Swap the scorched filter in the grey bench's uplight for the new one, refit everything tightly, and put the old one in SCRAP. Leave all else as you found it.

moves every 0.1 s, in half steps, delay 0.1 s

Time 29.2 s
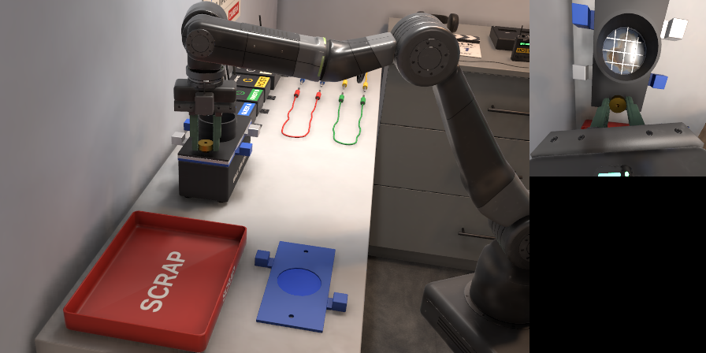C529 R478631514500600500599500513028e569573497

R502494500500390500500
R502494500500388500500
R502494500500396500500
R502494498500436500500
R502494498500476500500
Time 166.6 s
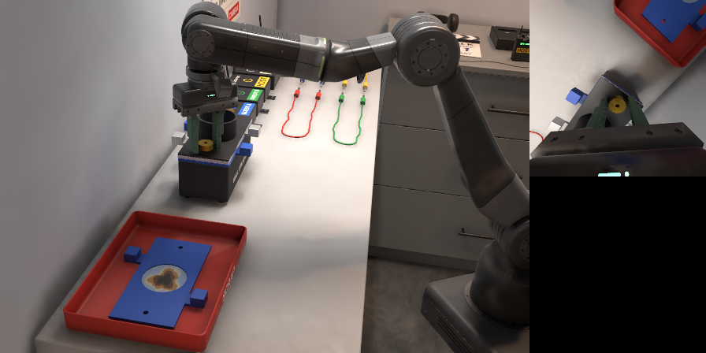C529 R477631514500600500420500440037e569573497

R502498500500390500500
R502500500500388500500
R502500500500388500500
R502498500500388500500
R502498498500390500500
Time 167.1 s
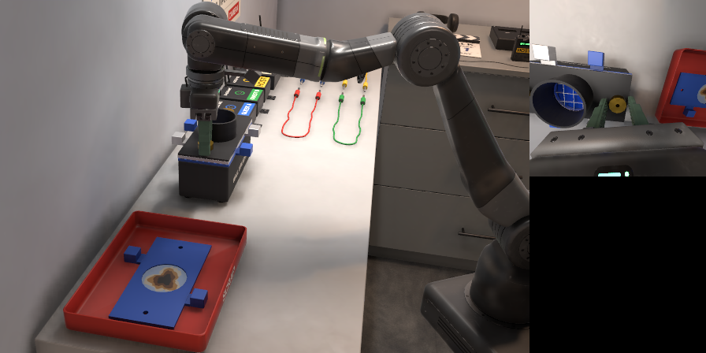C529 R477631514500600500511500401037e569573497

R502498498500390500500
R502498500500388500500
R502498500500388500500
R502500500500390500500
R502500500500390500500
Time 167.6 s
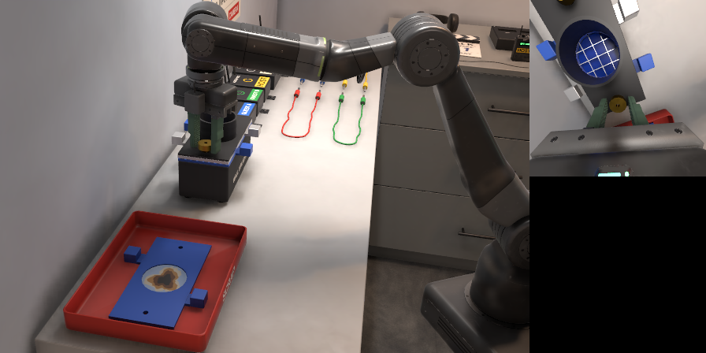C529 R477631514500600500592500460037e569573497

R502498500500388500500
R502498500500396500500
R502498500500436500500
R502498500500476500500
hold
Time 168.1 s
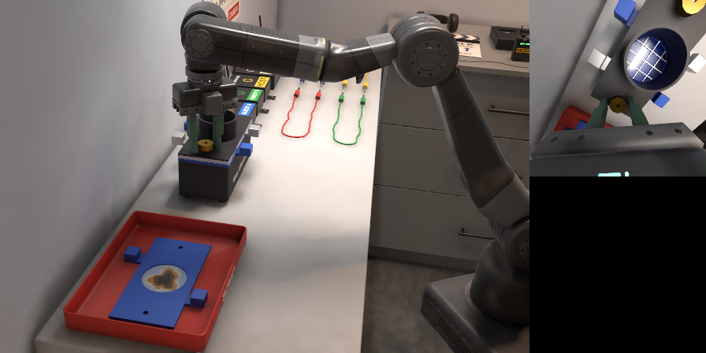C529 R477631514500600500588500547037e568573497

hold
R502500498500502502463
hold
R504498501500500500500
hold
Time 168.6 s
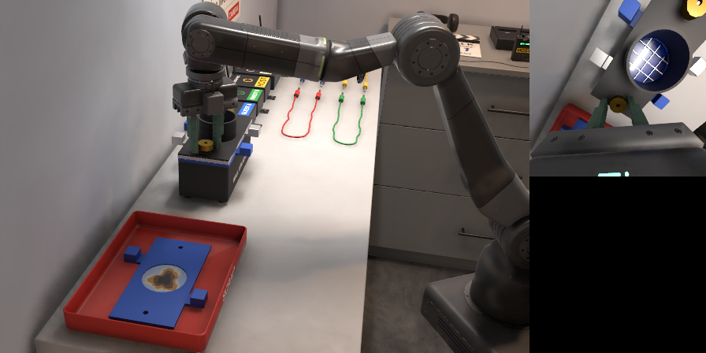C529 R477631513500600500588500548037e569573497

R502498500
hold
R502498500500508500500
R502498500500546500500
R502498500500588500500
